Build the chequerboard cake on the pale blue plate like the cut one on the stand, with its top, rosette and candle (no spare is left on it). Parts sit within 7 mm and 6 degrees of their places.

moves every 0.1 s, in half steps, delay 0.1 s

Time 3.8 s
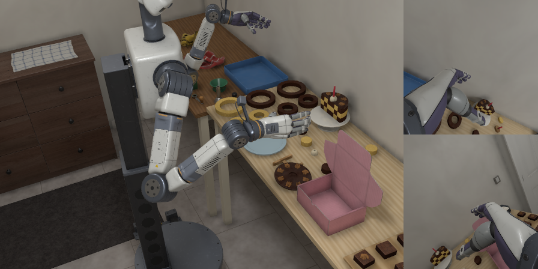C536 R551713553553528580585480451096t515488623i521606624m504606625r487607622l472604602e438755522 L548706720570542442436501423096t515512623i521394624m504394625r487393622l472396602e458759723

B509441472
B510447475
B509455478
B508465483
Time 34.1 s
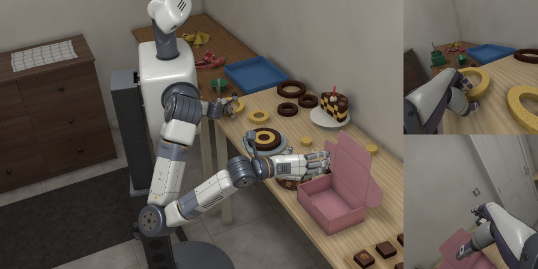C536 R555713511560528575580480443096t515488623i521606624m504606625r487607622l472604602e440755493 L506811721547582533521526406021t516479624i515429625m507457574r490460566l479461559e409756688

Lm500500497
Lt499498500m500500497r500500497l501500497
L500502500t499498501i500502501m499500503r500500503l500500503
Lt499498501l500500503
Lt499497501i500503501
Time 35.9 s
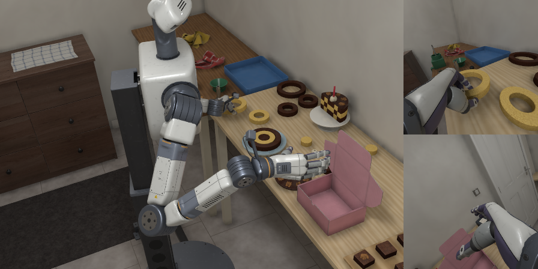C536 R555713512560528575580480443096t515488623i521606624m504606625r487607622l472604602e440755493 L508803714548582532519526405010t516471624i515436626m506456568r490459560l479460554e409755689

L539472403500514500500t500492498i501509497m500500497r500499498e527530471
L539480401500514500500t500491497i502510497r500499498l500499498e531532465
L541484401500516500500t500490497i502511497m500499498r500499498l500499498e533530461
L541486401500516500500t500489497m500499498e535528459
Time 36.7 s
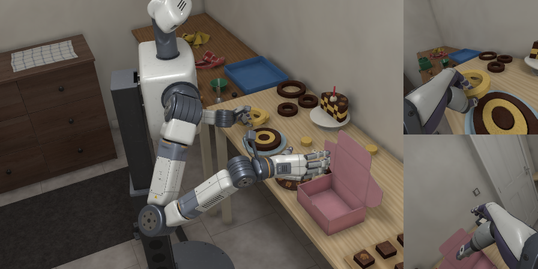C536 R555713512560528575580480443096t515488623i521606624m504606625r487607622l472604602e440754493 L525795672553582521498526403009t516470624i516437625m506455563r490457556l478458551e422767673

L539500403500514498500e551520464
L539502405500512498500e559518476
L531506421500508500500e551514474
L522506441
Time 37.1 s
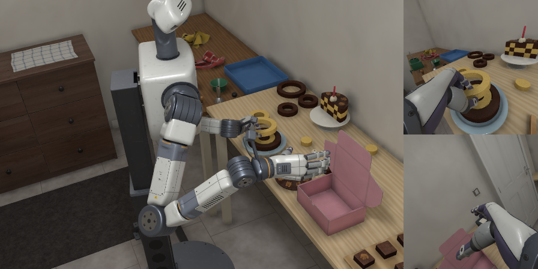C536 R555713512560528575580480443096t515488623i521606624m504606625r487607622l472604602e440755493 L534796650555582516489526404008t516469624i516437625m506455563r489457556l478458551e435773664

L515504463
L506502486500502500500
hold
hold
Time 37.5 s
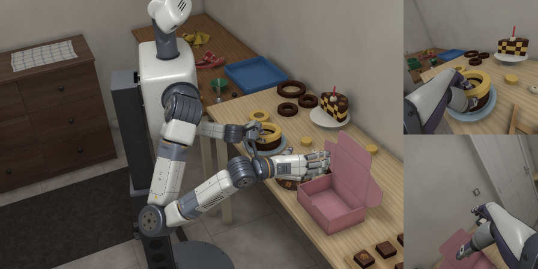C536 R555713511560528575580480443096t515488623i521606624m504606625r487607622l472604602e440755493 L536796645555582516488526404008t516469624i516437625m506455563r489457556l478458551e438773660

hold
L500508502
L500516502
L498522502
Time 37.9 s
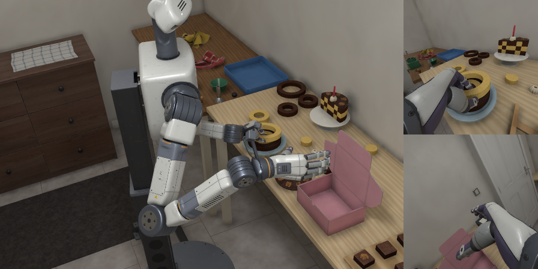C536 R555713512560528575580480443096t515488623i521606624m504606625r487607622l472604602e440755493 L536798646555582515488526404008t516469624i516437625m506455563r489457556l478458551e437773661

L498524502
L498524502
L500522500
hold
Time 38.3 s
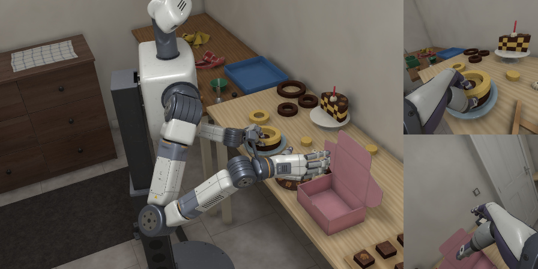C536 R555713512560528575580480443096t515488623i521606624m504606625r487607622l472604602e440755493 L535802646555582515488526404008t516469624i516438625m506455563r489457556l478458551e437773661

L500504500t501490498i501511497
hold
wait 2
L500500500t501495499i501505499
L500494500t500501500i500501500
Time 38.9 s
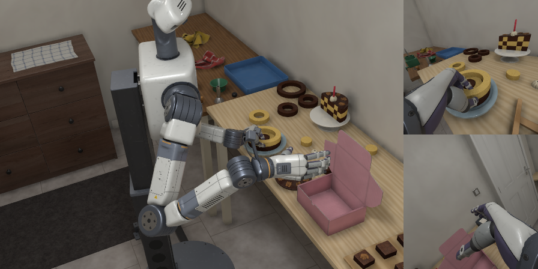C536 R555713512560528575580480443096t515488623i521606624m504606625r487607622l472604602e440755493 L535803646555582515488526404007t516469624i515438625m506455563r489457556l478458551e437773661

L500478500t500502500i500498500
L502460504t500504500i500496500
L513448526498500500500t500510500i500489500m500500502r500501502l500501501e513500518
L526446553496500502500t500522499i500477499m500503504r501503503l500500503e519500533
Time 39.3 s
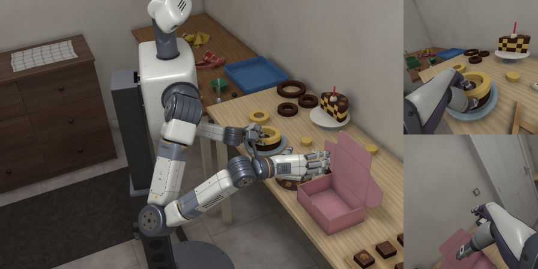C536 R555713512560528575580480443096t515488623i521606624m504606625r487607622l472604602e440755493 L536799646555582515488526404012t516472624i515436626m506455563r489457556l478458551e437773660

L539460583494500502500t499530500i500470500m500502508r500502506l500501504e522496547
L545480598492500502500t499531498i500470498m500501507l501503504e522494553
L548494606490498504500i500481498m500499506r500500503l501502505e524490557
L548500606488498504500i500491498m500499504r500500502e526488557
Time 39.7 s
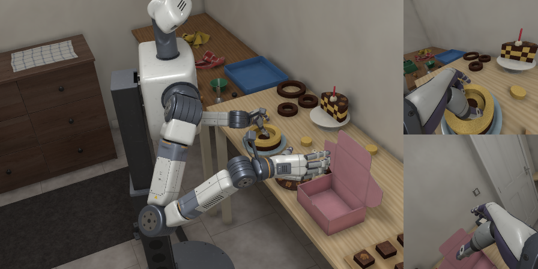C536 R555713512560528575580480443096t515488623i521606624m504606625r487607622l472604602e440755493 L544791664553584511487521403063t515506624i515399625m506457571r490460562l478461556e442772672

L548504604488500504500r500500502e526486555
L548506604490500504500t500501500r500500502l500500502e526486553
L548508604490500504500r500500502e528484551
L546512606490500504500r500500502e530480549
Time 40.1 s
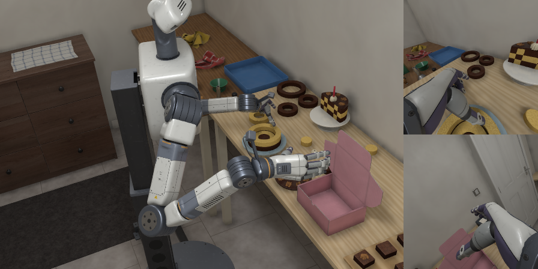C536 R555713512560528575580480443096t515488623i521606624m504606625r487607622l472604602e440755493 L554792686550586505487513402072t515512623i515394624m506456574r490460564l478461559e448769683

L546518604490498504500e532480545
L546520602490498504500e535480541
L546526600490500502500e537480539
L541530593492500502500e535480533
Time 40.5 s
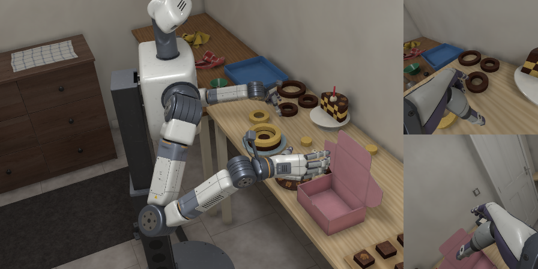C536 R555713512560528575580480443096t515488623i521606624m504606625r487607622l472604602e440755493 L562796705548588499487506401072t515512623i515394624m506456574r490460566l478461560e454765690

L531530573
L522522553
L511514526500500500500
hold
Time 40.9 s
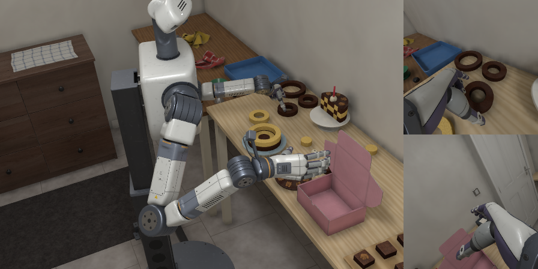C536 R555713512560528575580480443096t515488623i521606624m504606625r487607622l472604602e440755493 L570802721547588496487502401072t515512623i515394624m506456574r490460566l478461560e461762696

hold
hold
hold
hold
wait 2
